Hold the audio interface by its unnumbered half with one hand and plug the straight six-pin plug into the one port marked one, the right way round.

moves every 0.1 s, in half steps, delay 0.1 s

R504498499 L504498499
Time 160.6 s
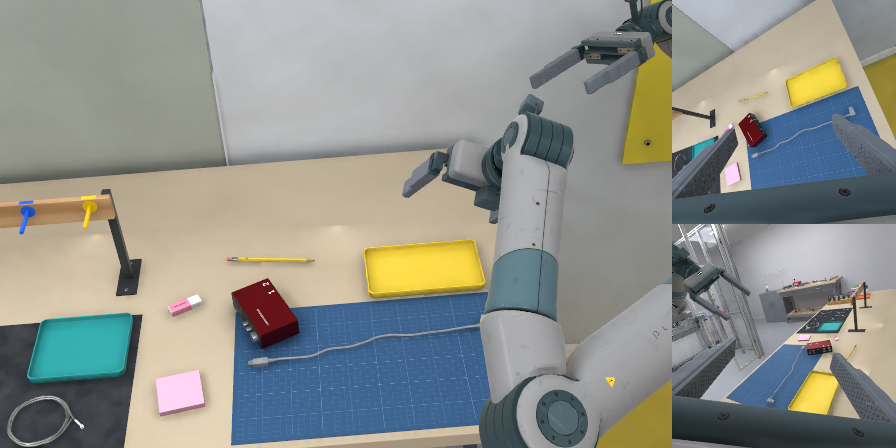C540 R585723604420511441448537577128e705767628 L528716516468576556592540498128e541700401

hold
L500496498500498500500
L495496497502496500500
L488496495501494498500
L480496493503492497500
L473494490505488497500
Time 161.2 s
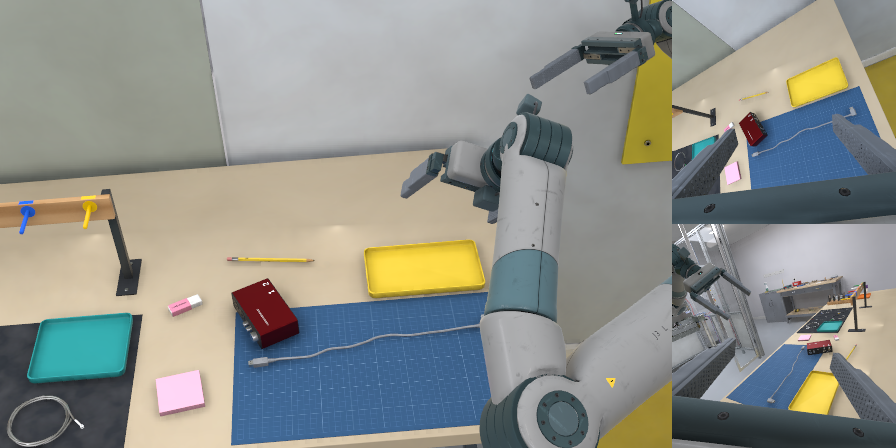C540 R585723604420511441448537577128e705767628 L527716515468576556592539500128e541700401

L464494489505484495500
L457494484507480494500
L451496479506478492500e505516497
L445496477508476490500e505524497
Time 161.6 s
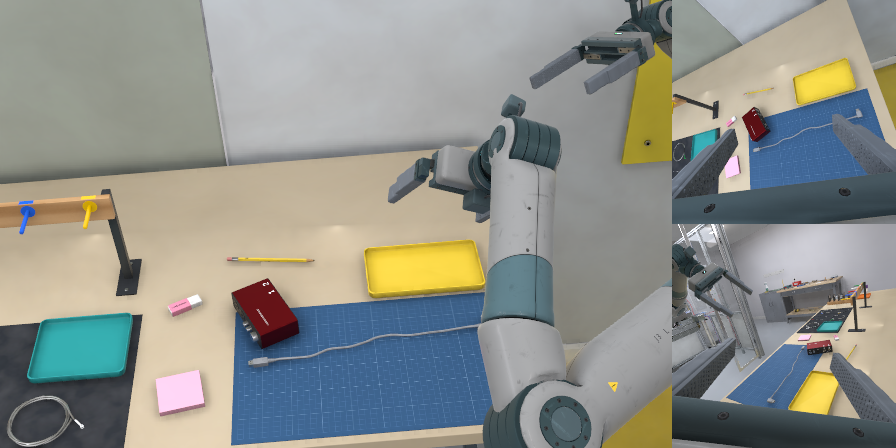C540 R585723604420511441448537577128e705767628 L522715514466576556593537507128e542701400

L437498473510474489500e505526497
L430500470511470487500e505528497
L428506467511468487500e507530494
L425512464511466485500e505532497
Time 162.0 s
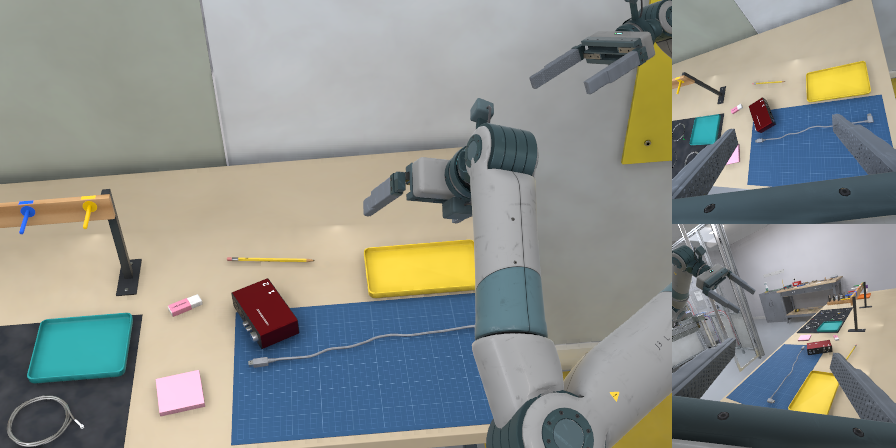C540 R585723604420511441448537577128e705767628 L512715510463575555593530521128e543705399

L420516461511464485500e504534499
L417522457512462482500e504538501
L414528456514462482500e503542505
L414534454513460480500e502544508
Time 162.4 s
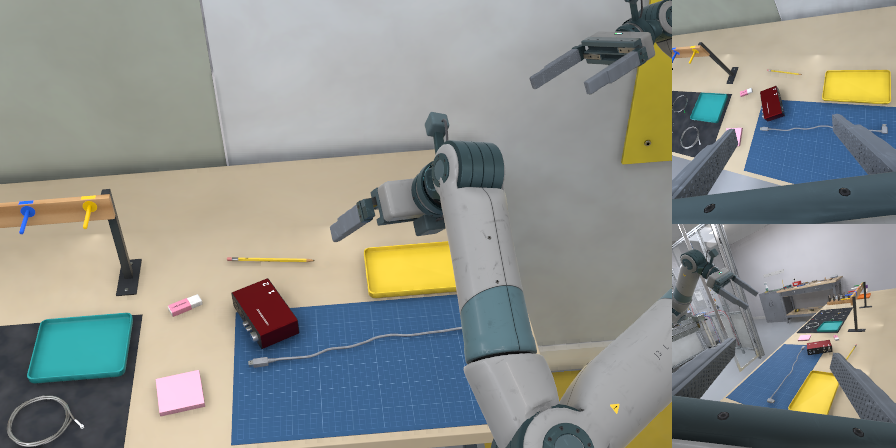C540 R585723604420511441448537577128e705767628 L500718504460575552589520540128e544711398

L416542453513460478500e501548510
L416550455512460476500e498548515
L419560459512460476500e497552519
L420568463512460474500e494552524
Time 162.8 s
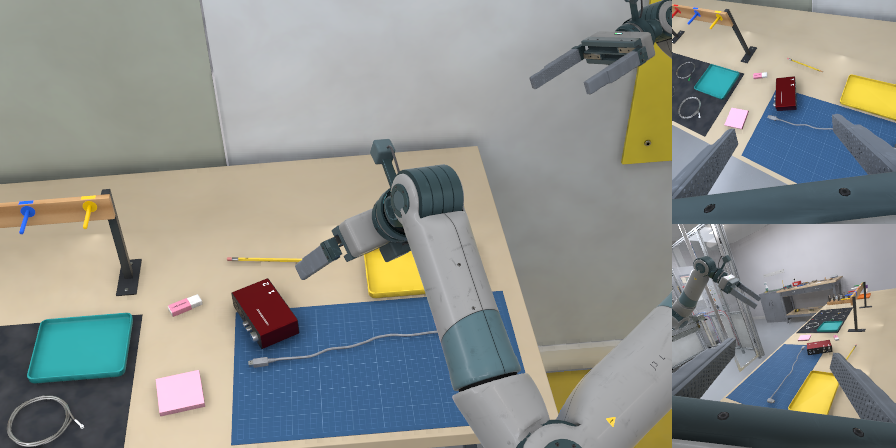C540 R585723604420511441448537577128e705767628 L486724497458577549581506559128e545718400

L425576465510460475500e491552529
L429582471510460473500e488550534
L434588478508462473500e486552541
L439590487507462471500e483550546
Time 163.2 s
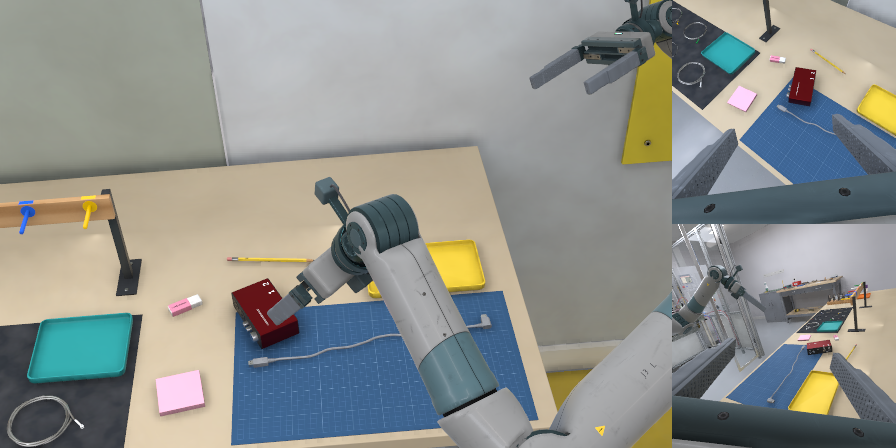C540 R585723604420511441448537577128e705767628 L473735492460580545566491574128e544726404

L445594495505464472500e482548550
L450596505503466472500e478544557
L456598513503468472500e477542562
L460596521501470473500e476538566
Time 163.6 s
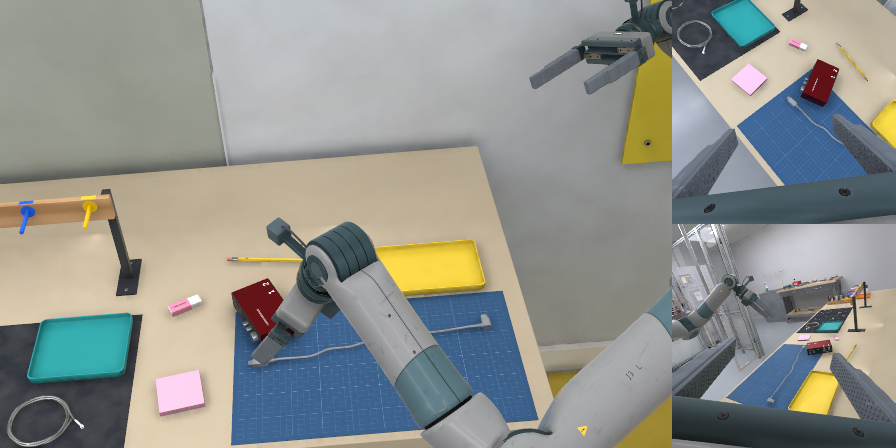C540 R585723604420511441448537577128e705767629 L464750490465584540548479585128e541734411

L466592527500472475500e474534569
L472588534496474476500e471528573
L475582539494474477500
L478576543493476479500
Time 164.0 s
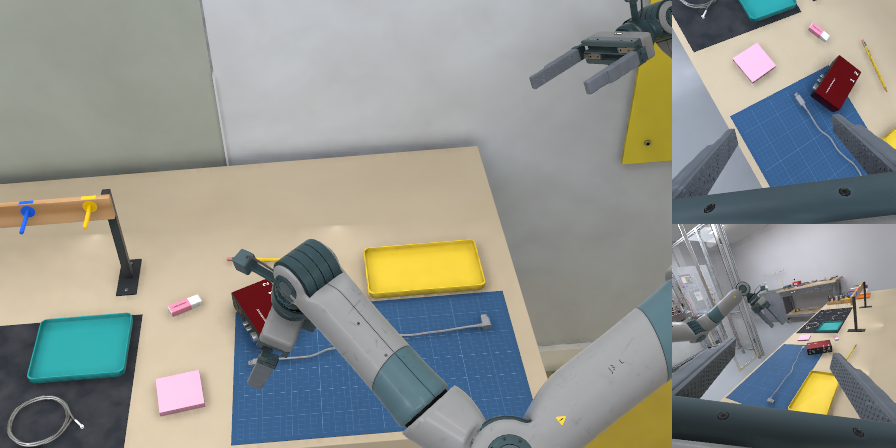C540 R585723604420511441448537577128e705767628 L457765494472589536531473591128e537739421

L481568546493478481500
L483560548492480484500e471510582
L486552549490480484500e471502582
L486544549488482486500e469494582
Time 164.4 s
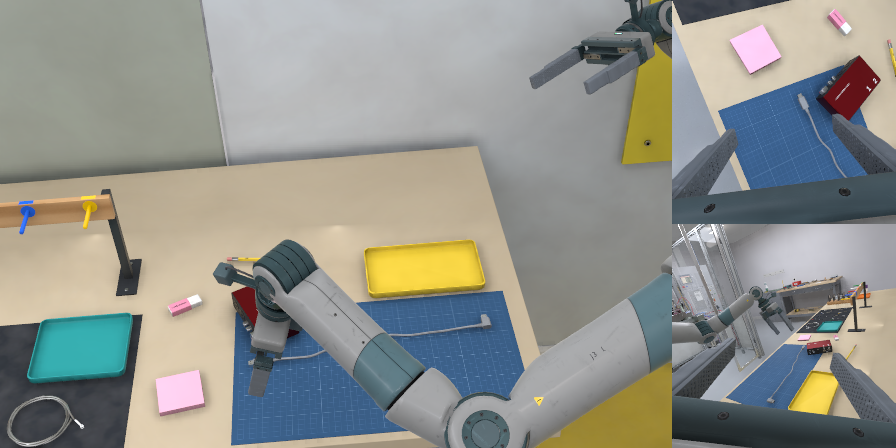C540 R585723604420511441448537577128e705767629 L454777501479593529516474595128e533742433

L485534547487482489500e471488580
L487526547485484491500e473486579
L486518543486484493500e476482576
L488510540486486495500e478480574
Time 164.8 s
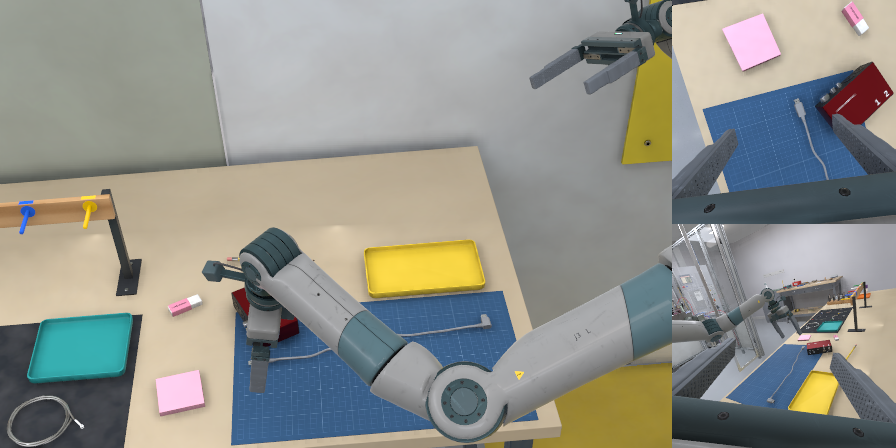C540 R585723604420511441448537577128e705767629 L451784508483596521505480598128e528741445

L486504535485486498500e479476569
L488498532485488500500e480476565
L487494528485488500500e483474562
L488490524488488501500e484474558
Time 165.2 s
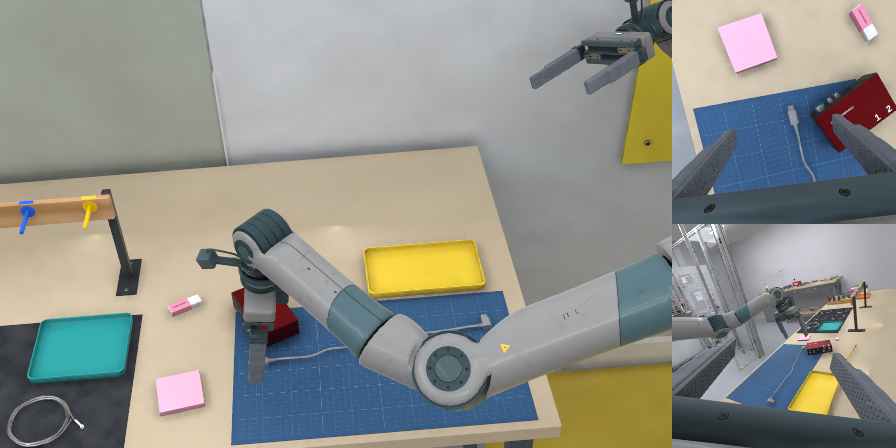C540 R585723604420511441448537577128e705767628 L449786514485598512497488599128e525737455

L489488521488490501500e487474553
L490484517490490502500e488478549
L491484515490492502500e489476544
L491482513490492502500e493478539
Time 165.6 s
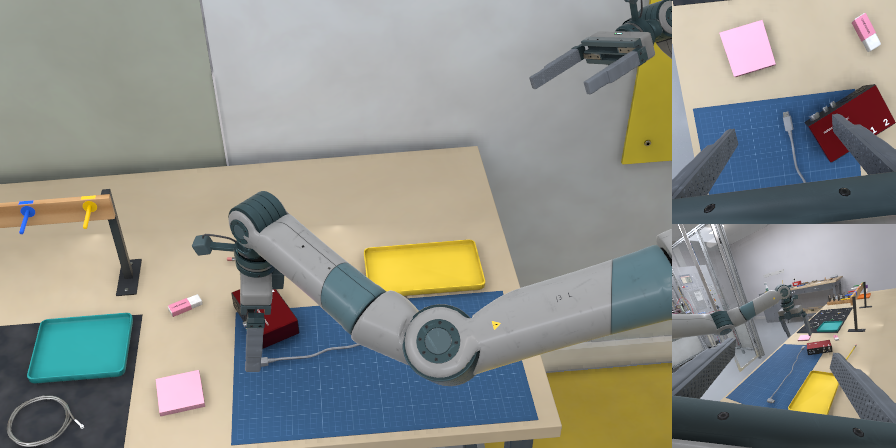C540 R585723604420511441448537577128e705767628 L446785518485599504491494599128e523734462

L492484510492494502500e492478535
L493486506494494501500
L495486505496496501500
L499490502497496503500
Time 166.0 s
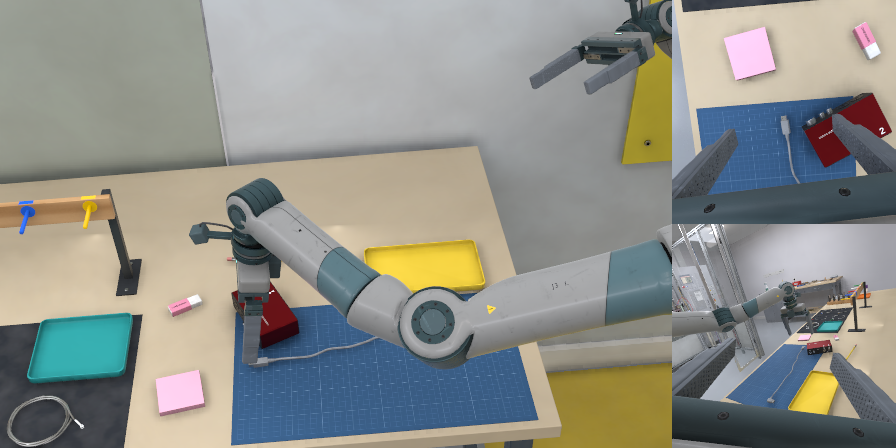C540 R585723604420511441448537577128e705767629 L444783519484599499487499599128e522730467

L500492502
hold
hold
hold
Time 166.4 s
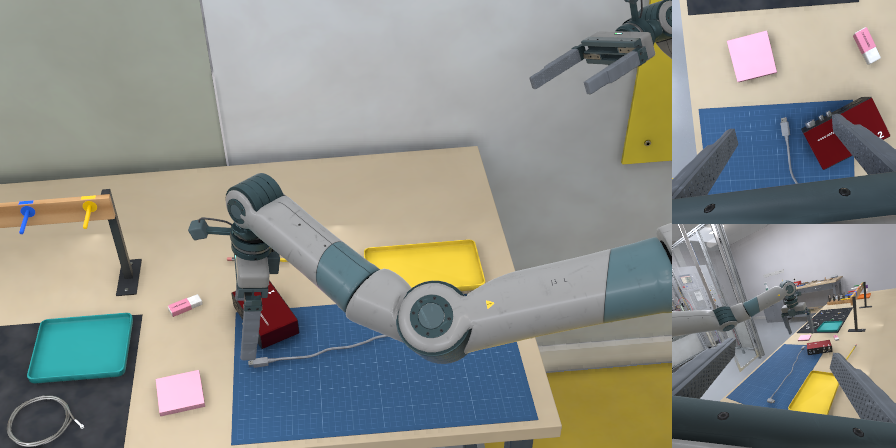C540 R585723604420511441448537577128e705767629 L444782520483598498486500599128e521730468

hold
L504496499
L506494499
hold
L506494499
hold
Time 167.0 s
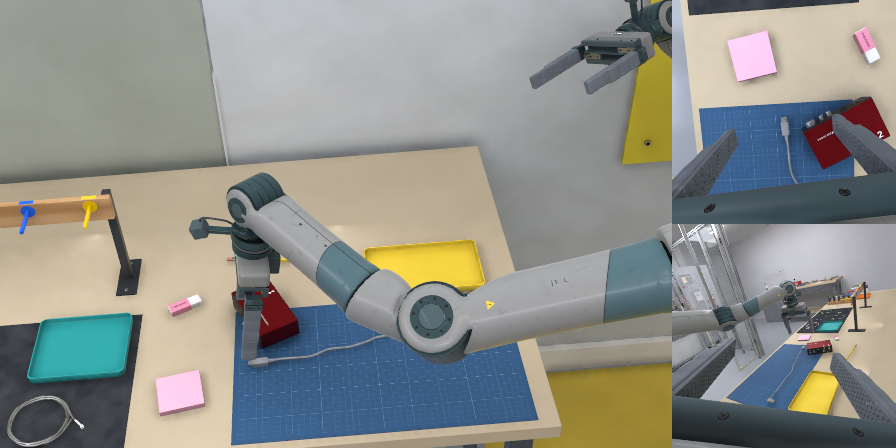C540 R585723604420511441448537577128e705767629 L444782520483598498486500599128e521730468

hold
L504512499500500500460
L502528500500500500460
L502550500500500500460
L500564500500500500460
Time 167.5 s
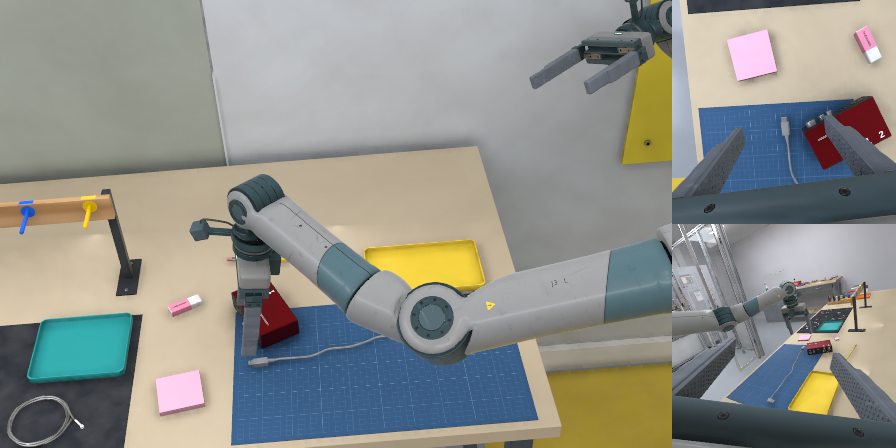C540 R585723604420511441448537577128e705767629 L444783520483598498486500599092e521730468

L501574498500500500460
L501576498500502500474
L501572496
L501562498
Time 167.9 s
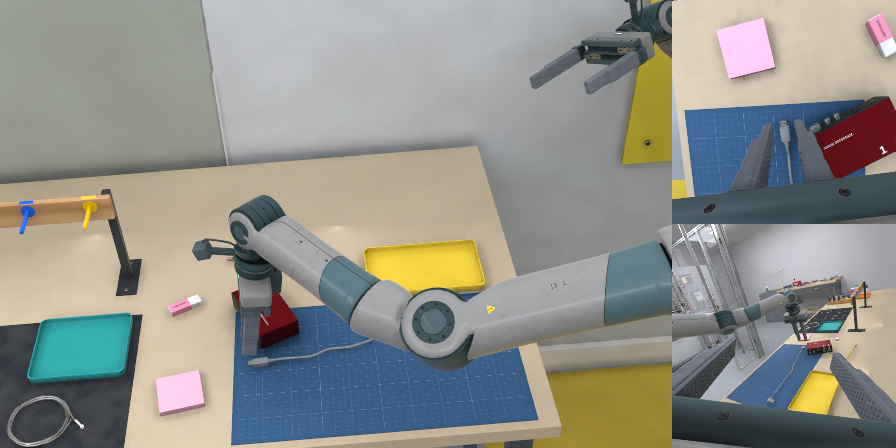C540 R585723604420511441448537577128e705767629 L444794520483599498486500599027e523734469

L501548498
L502534500
L502520500
hold
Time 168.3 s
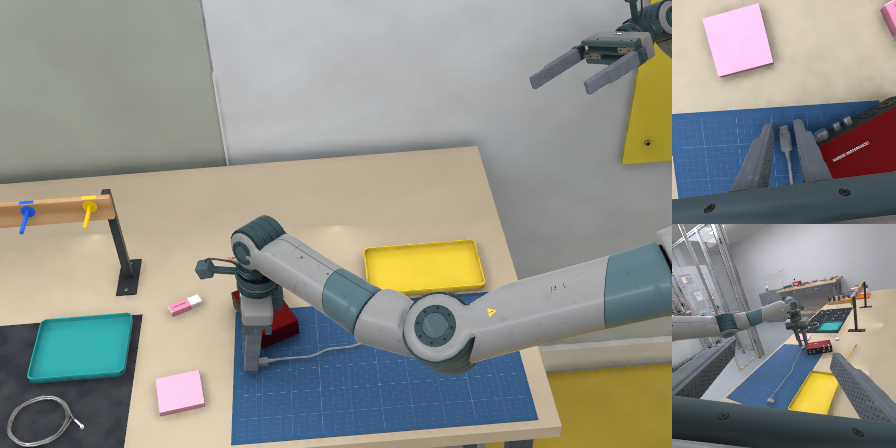C540 R585723604420511441448537577128e705767629 L444803519483599498487500599027e524737470

hold
L502498500500500500473
hold
hold
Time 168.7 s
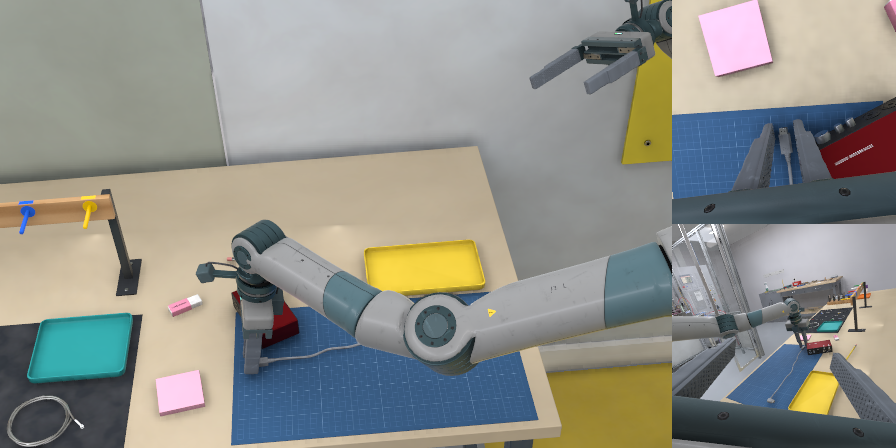C540 R585723604420511441448537577128e705767629 L443805519483599498487500599014e524738470

L504496499
hold
hold
hold
R492502492504502499496 L504482499
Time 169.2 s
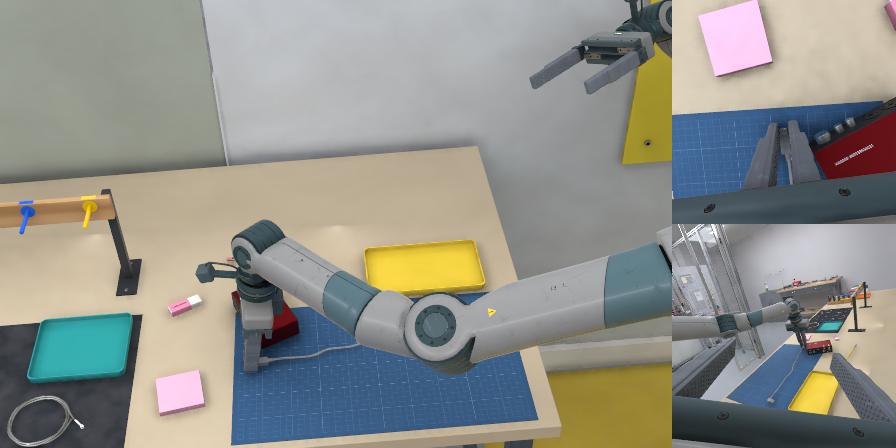C540 R585723604420511441448537577128e705767629 L443805519483599498487500599014e524738471

R479508481510502498485 L504466499
R455518460522506496500 L507434502
R432526443531508494487 L512406505502498500500
R413534427539510492500 L531386517504498499500
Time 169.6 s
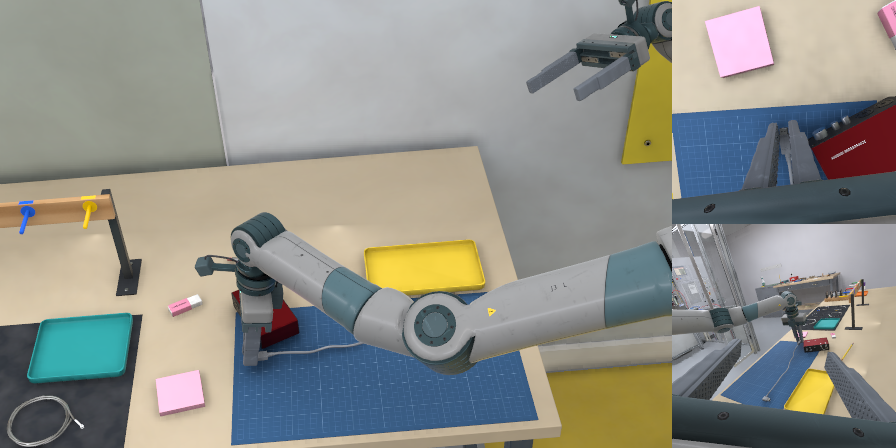C540 R581725601419516443450533580100e703766629 L444799519483599498487500599014e524736470

R403538420543510489487 L550380526508496498500
R398540415546512488500 L576394540512494497500
R395540413548512488487e378466482 L596410554515492496500
R395540413549514490500 L611428564517492496500e508518482
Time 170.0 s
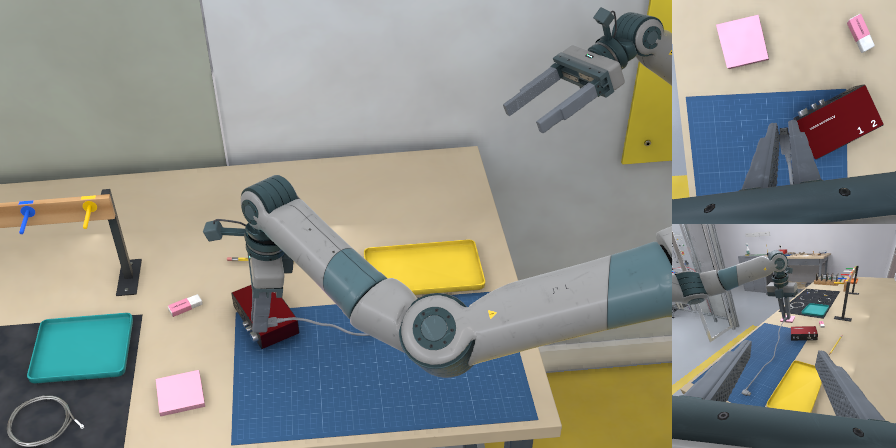C540 R565731588418532453456517588074e690761629 L451782524483599502484496599014e522732465

R396540415549514490487 L621442570519492493500
R396540417549514490500 L624450573521492493500e507518488
R394538418548514488491 L626454573521490493500e505508486
R394538418546514488500 L628454573521490493500e500496484
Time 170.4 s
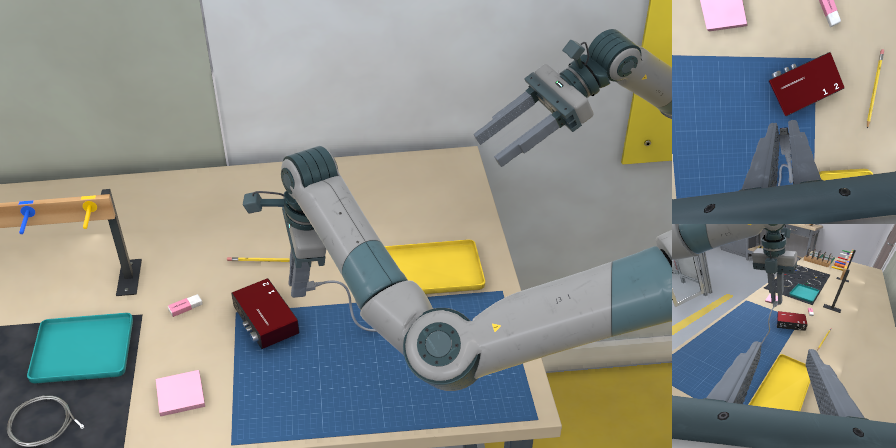C540 R549738575418547469462496592052e670756624 L468773535485598511480486597014e523735461

R394540418546512488492 L628456573521492493500e499492488
R392546426543512491500 L628456573521492493500
R393550437537510493496 L626456573521492493500
R401554453525508494500 L614460566519492493500e502510516
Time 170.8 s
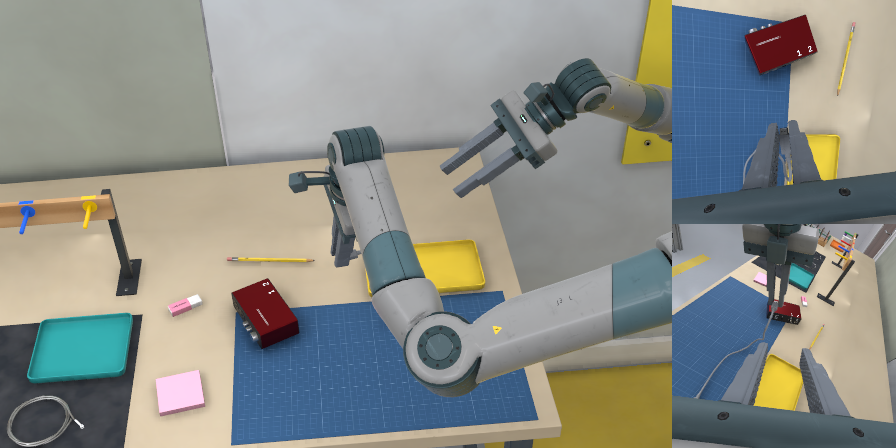C540 R531745563419558486467476591040e650749614 L487766546486597521474476594014e523734458

R414552470515504496500 L599466557517494494500e497496511
R436544483 L575474545514496497500e496490507
R457532492 L555480531510496498500
R477518498 L534488518
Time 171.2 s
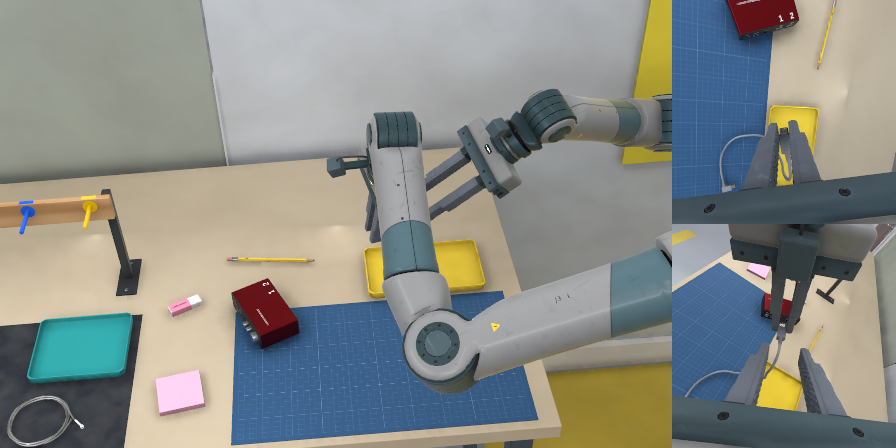C540 R518753558421560493468468589040e639746603 L501762554487595528471469590014e523734460

hold
hold
R502500500
hold
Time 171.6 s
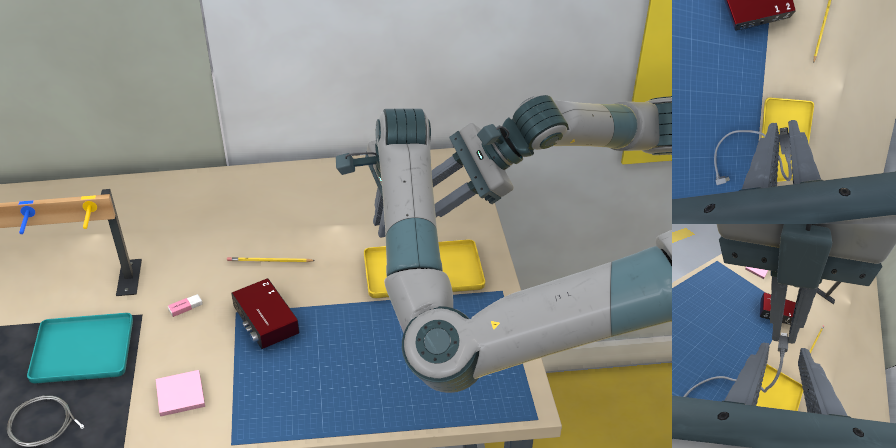C540 R515755558421560493468468589040e638746601 L504761556488595530470468590014e523734460

hold
R504498499
hold
R504496499
R506496499
hold
R506496499 L504496499
hold
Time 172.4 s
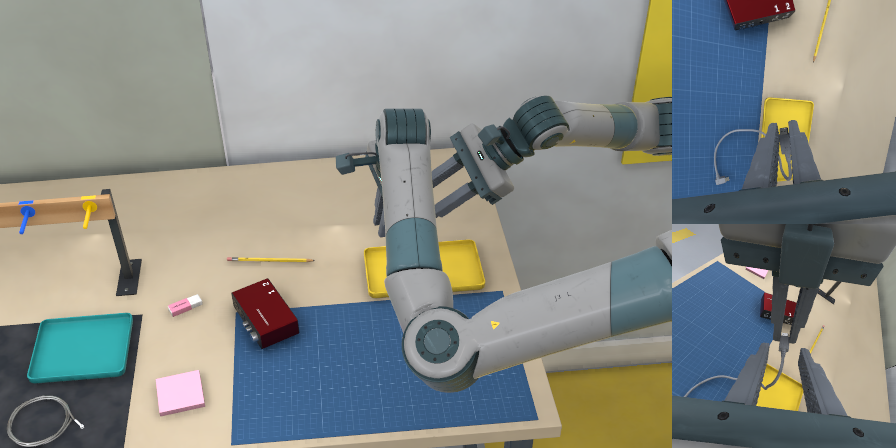C540 R516755558421560493468468589040e638746601 L504761556488595530470468590014e523734460

hold
R496504499502502500496
R487510499502502500489
R477520498
R471524499500502500497e486490487
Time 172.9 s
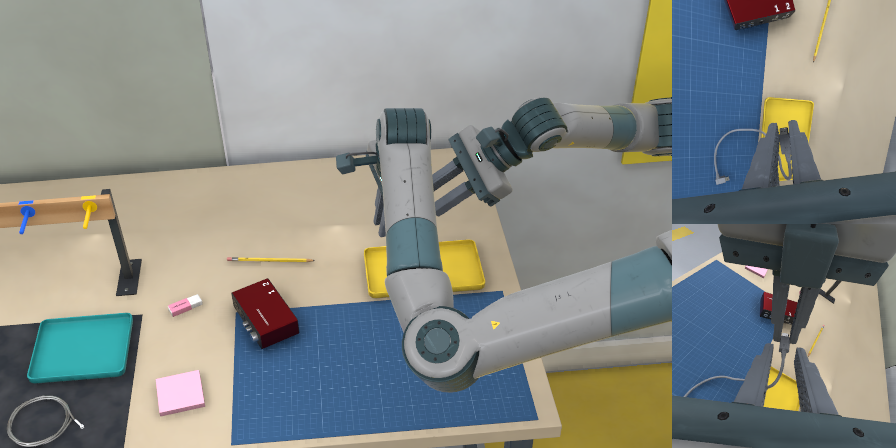C540 R515756557421561494469468589029e637746601 L504761556488595530470468590014e523734460

R471522499e487488489
R477516500
R487510499
hold
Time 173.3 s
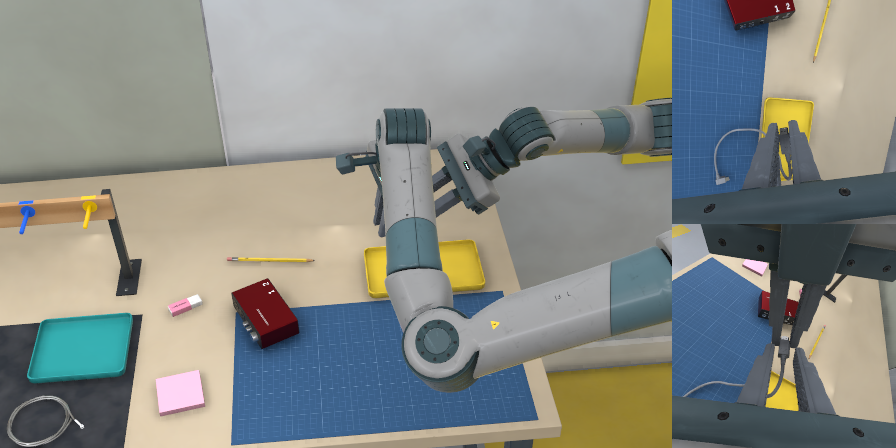C540 R510759557421561495469468590026e635745599 L504761556488595530470468590014e523733460

hold
R502498501500500502474
hold
hold
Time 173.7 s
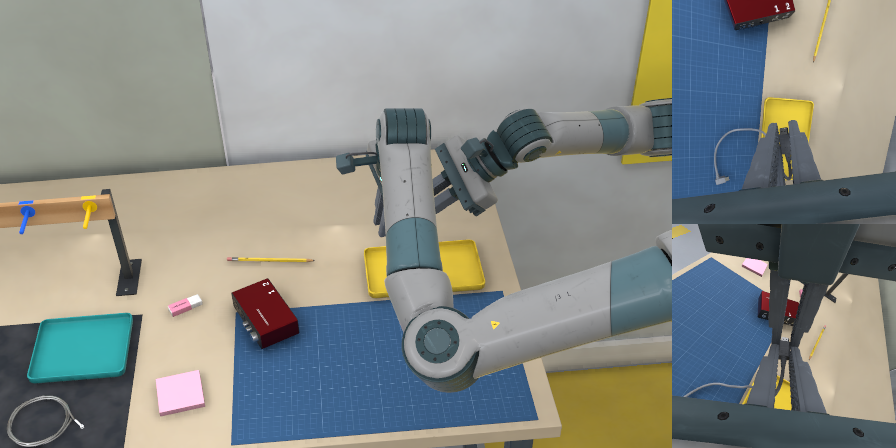C540 R509760557421561495469468590014e635745598 L504761556487595530470468590014e523734460

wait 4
L504498499500500500518
hold
hold
hold
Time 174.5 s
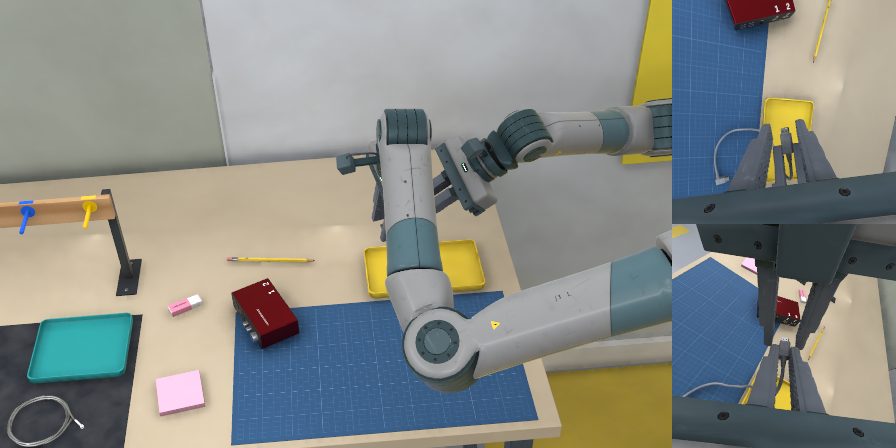C540 R509760558420560495470468590014e635745599 L504761556487595530469468590032e523734460

L500496500
L488494495
L472492489500502500510
L448494476500508506500
L429498466501514512517
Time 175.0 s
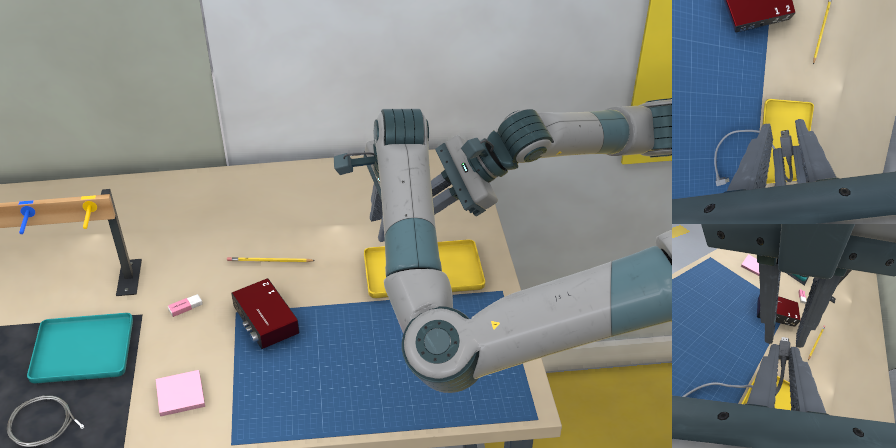C540 R509760558420560495470468590014e635745599 L502761555488595530470468590032e523733459

L427506465502522522500
L434514467504530530507
L445520471503536534500
L450524474503538536507
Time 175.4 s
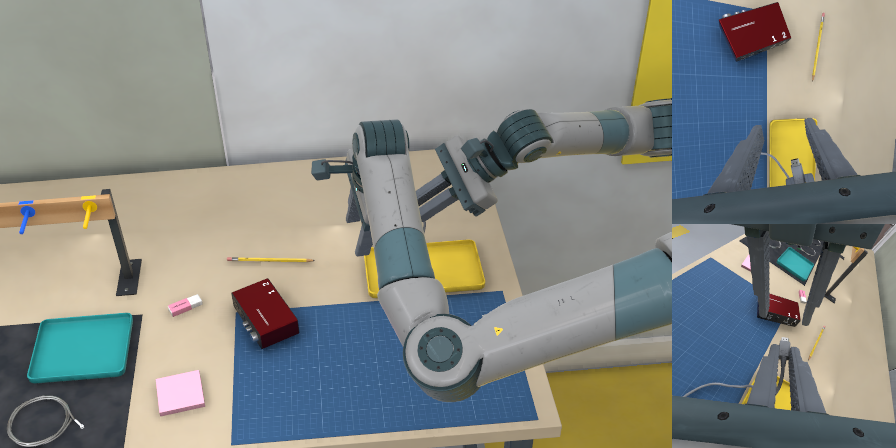C540 R509760557420560495470468590014e635745599 L491761551482593532482465592056e523731453

L450524476504538538500
L453524477504538538507
L453522477504538538500
L454522475503538536507
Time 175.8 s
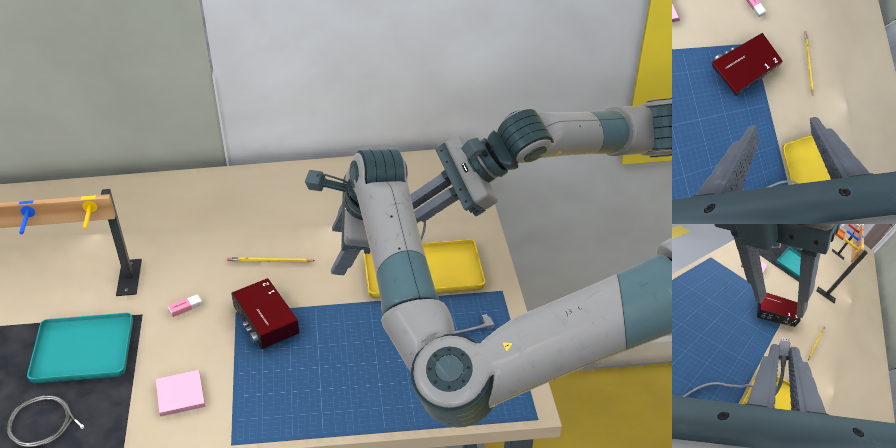C540 R509760558420560495470468590014e635745599 L483766547472588538508462592070e525731443

L454522475503538536500
L455522476503538536507
L455522476504538538500
L455522476504538538508
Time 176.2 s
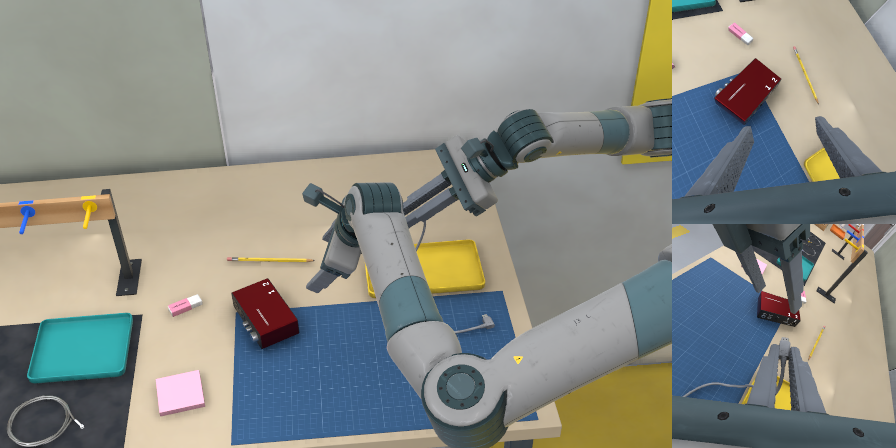C540 R509760557420560495470468590014e635745599 L476770543464581546534465587084e528729433

L455522476504538538500
L455522476504538538507
L457522476504538538500
L457522478503538536507
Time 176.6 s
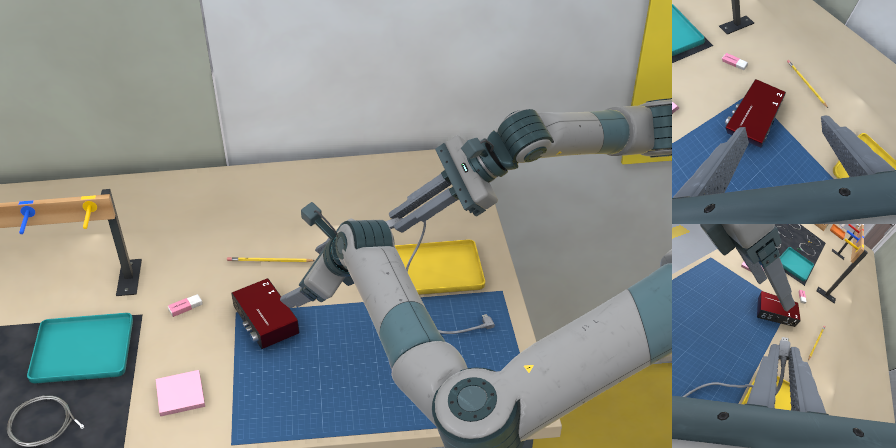C540 R509760558420560495470468590014e635745599 L468774540459572556557473577099e531726424

L457520478503538536500
L457522478503538536505
L458528480503536536500
L457536484503534536504
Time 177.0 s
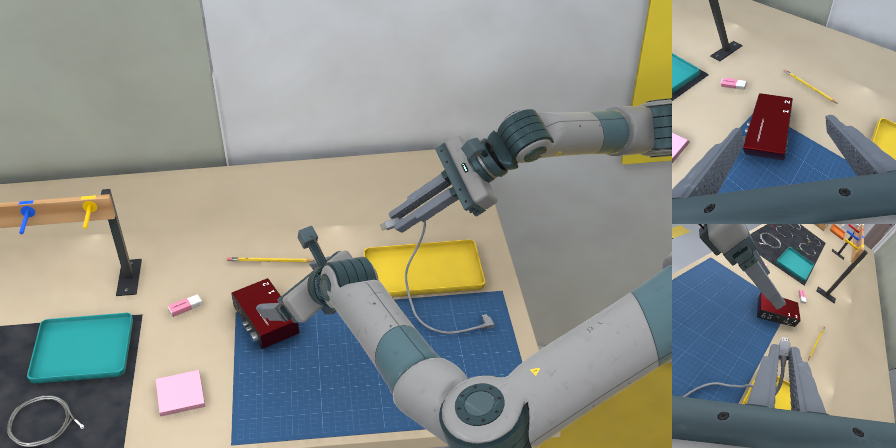C540 R509760558420560495470468590014e635745599 L461778536459564565576485563111e532724420

L460552496504528530500
L463564509502520524500
L473562515502512514500
L484550517500506508500
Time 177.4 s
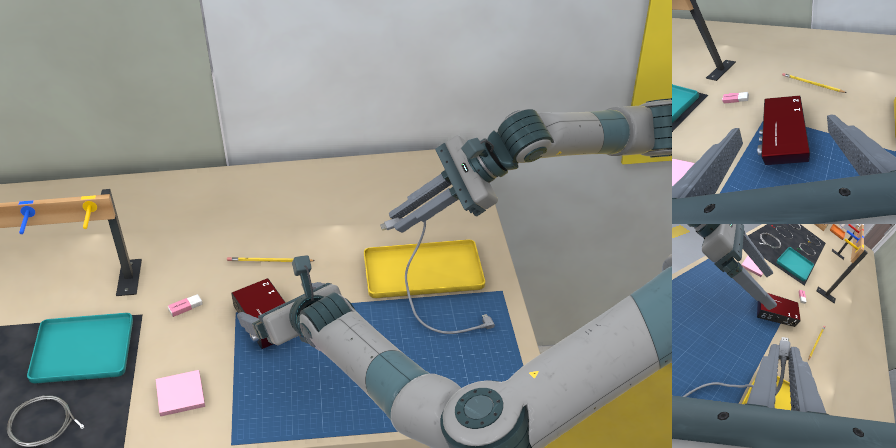C540 R509760557420560495470468590014e635745599 L454785535461556573587497549115e533728421

L493530512
hold
hold
hold
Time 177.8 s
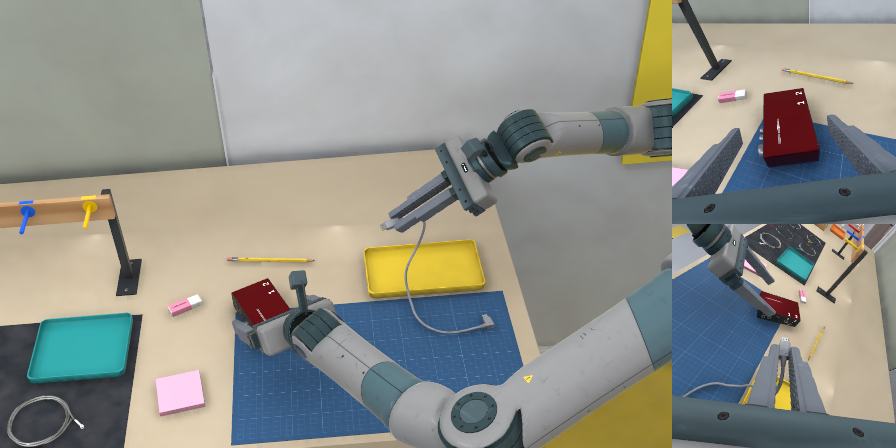C540 R509760558420560495470468590014e635745599 L452792537461554574588500547115e533734425

hold
L501506504500500500497
L500516506500500500494
L497532513
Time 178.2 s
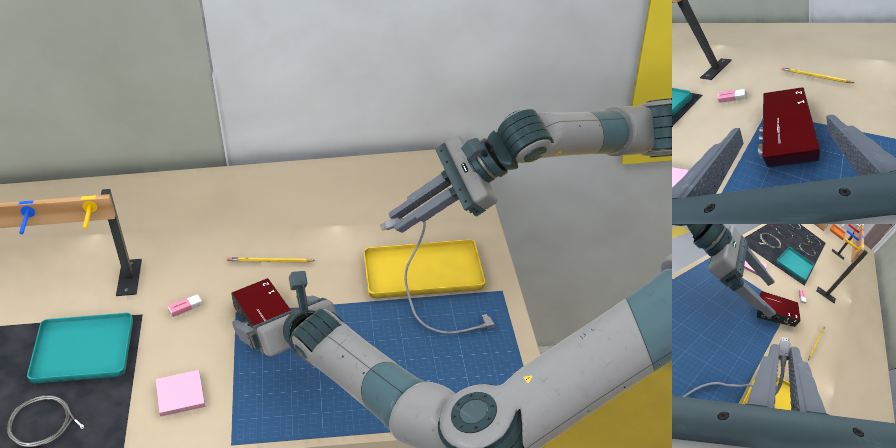C540 R509760558420560495470468590014e635745599 L452792537461554574588500547112e533734425

L496544517
L496544517
L497534513
L500518506
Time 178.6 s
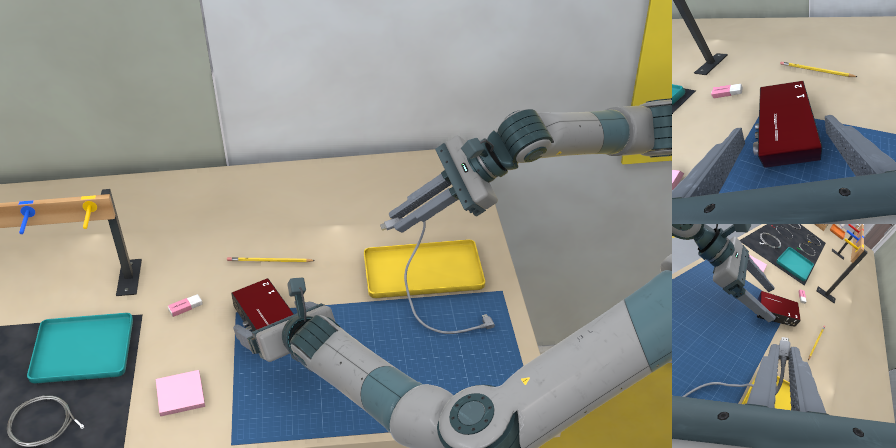C540 R509760558420560495470468590014e635745599 L451799540461554574588500547109e533739429

hold
hold
L504498501500500500460
L504498501500500500460
